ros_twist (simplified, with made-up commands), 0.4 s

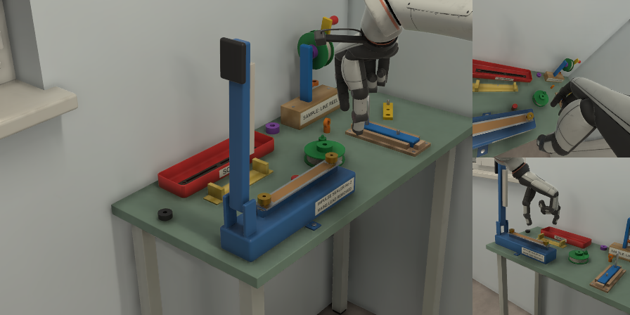R 440 -326 191, 1 -1 -100, 53 -85 2, 52, tips 21 16 176, 21 117 178, 9 61 106, -14 57 94, -30 56 85. Camera 23 1018 831, 40 -79 -46, -90 -43 -4

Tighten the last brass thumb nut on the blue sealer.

twist: {linear: {x: -0.026, y: 0.002, z: 0.036}, angular: {x: 0.00, y: 0.00, z: 0.00}}
gripper: {position: 0.052}
thumb: {thumb_x: 0.000, thumb_y: 0.000, thumb_z: 0.000}
index: {index_x: 0.000, index_y: 0.000, index_z: 0.000}
middle: {middle_x: 0.000, middle_y: 0.000, middle_z: 0.000}
ring: {ring_x: 0.000, ring_y: 0.000, ring_z: 0.000}
little: {little_x: 0.000, little_y: 0.000, little_z: 0.000}
